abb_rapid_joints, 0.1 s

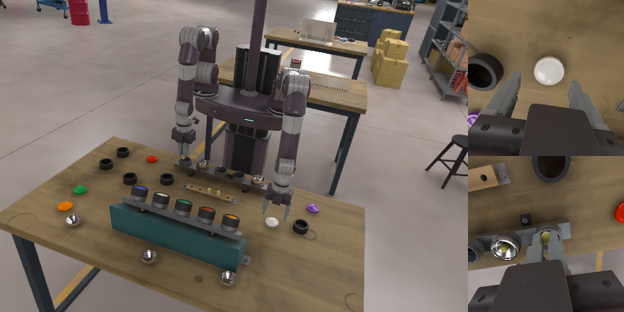R joints -4 6 65 102 0 7 4, 307 -171 951, 0 0 -100, 0 -100 0, 12. L joints 16 59 8 96 0 16 -16, 455 301 900, 1 0 -100, 0 -100 0, 74. Torso joints 837. Base. Camera 1452 397 1752, -82 -24 -53, -33 94 10
T_ROB_R: MoveAbsJ [-3.9,5.5,64.6,102.4,0.2,7.2,3.8], vmax, fine, tool0;
T_ROB_R: g_MoveTo 11.7;
T_ROB_L: MoveAbsJ [15.9,58.6,8.3,96.3,-0.1,16.1,-15.8], vmax, fine, tool0;
T_ROB_L: g_MoveTo 73.7;
Set_torso [836.8];
Set_base [0.0,0.0,0.0];

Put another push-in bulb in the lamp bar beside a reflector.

T_ROB_R: MoveAbsJ [-4.0,5.4,66.3,103.6,0.4,4.6,3.7], vmax, fine, tool0;
T_ROB_R: g_MoveTo 0.5;
T_ROB_L: MoveAbsJ [15.4,60.1,8.3,94.9,-0.2,16.1,-15.3], vmax, fine, tool0;
Set_base [0.0,-0.1,0.0];
